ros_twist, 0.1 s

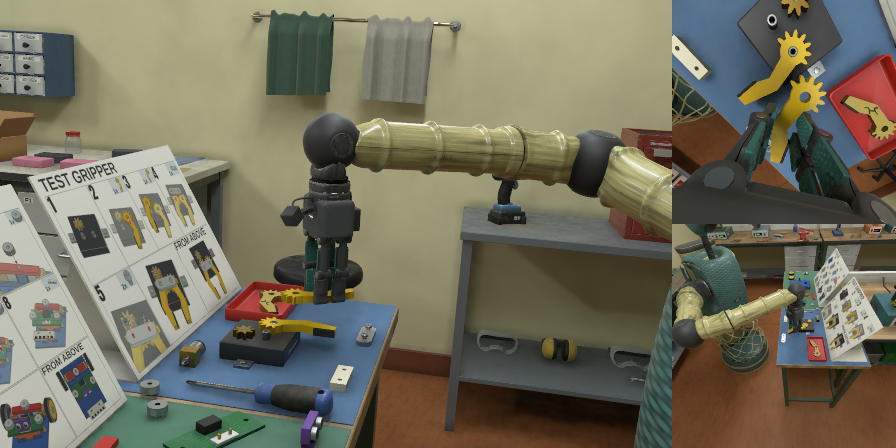R 722 36 83, 1 -1 -100, 96 -27 1, 26. Base. Camera -104 725 428, 74 -63 -22, -64 -77 6

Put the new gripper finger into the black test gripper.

twist: {linear: {x: -0.114, y: 0.209, z: -0.007}, angular: {x: -0.02, y: 0.02, z: -1.20}}
gripper: {position: 0.011}
cmd_vel: {linear: {x: 0.000, y: 0.000}, angular: {z: 0.00}}
